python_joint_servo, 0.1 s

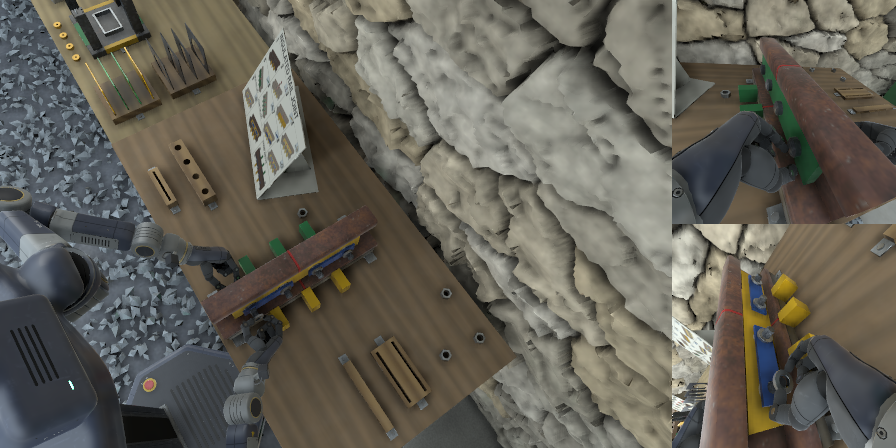R joints 86 37 -140 116 -7 -22 142, 363 41 80, 14 98 -12, 85 -18 -49, 16, tips 17 25 107, 17 67 108, 6 45 63, -10 43 56, -22 42 51. L joints 102 74 -128 126 71 -17 38, 344 154 88, 1 -71 -71, -100 -1 0, 9, tips 15 -30 124, 15 -64 125, 6 -43 74, -10 -40 66, -21 -39 60. Torso joints 560. Base. Camera 326 -243 1286, 27 30 -91, 83 -55 7
right.servo_j([1.503, 0.650, -2.451, 2.027, -0.116, -0.391, 2.487])
right.gripper.move(0.016)
right.move_thumb(0.017, 0.025, 0.107)
right.move_index(0.017, 0.067, 0.108)
right.move_middle(0.006, 0.045, 0.063)
right.move_ring(-0.010, 0.043, 0.056)
right.move_little(-0.022, 0.042, 0.051)
left.servo_j([1.773, 1.289, -2.242, 2.199, 1.231, -0.291, 0.663])
left.gripper.move(0.009)
left.move_thumb(0.015, -0.030, 0.124)
left.move_index(0.015, -0.064, 0.125)
left.move_middle(0.006, -0.043, 0.074)
left.move_ring(-0.010, -0.040, 0.066)
left.move_little(-0.021, -0.039, 0.060)
torso.move(0.560)
base.move(0.000, 0.000, 0.000)

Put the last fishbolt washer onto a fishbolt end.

right.servo_j([1.498, 0.635, -2.451, 2.020, -0.120, -0.396, 2.482])
right.gripper.move(0.001)
right.move_thumb(0.017, 0.037, 0.102)
right.move_index(0.021, 0.049, 0.098)
right.move_ring(-0.011, 0.043, 0.056)
right.move_little(-0.021, 0.042, 0.051)
left.servo_j([1.770, 1.288, -2.242, 2.198, 1.232, -0.292, 0.663])
left.gripper.move(0.010)
left.move_thumb(0.015, -0.030, 0.125)
left.move_middle(0.006, -0.043, 0.075)
left.move_ring(-0.010, -0.040, 0.067)
left.move_little(-0.021, -0.038, 0.059)
